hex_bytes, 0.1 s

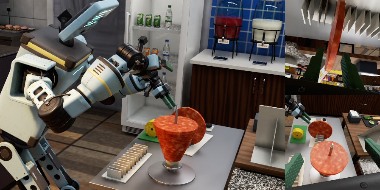R 73 355 1425, 50 43 75, 86 -36 -36, 110. L 194 662 1923, 61 71 -35, 51 -2 86, 32. Base. Camera 869, 2 30 95, 100 -5 0

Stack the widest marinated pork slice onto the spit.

800800800800800800000804806879800800800B59800800800
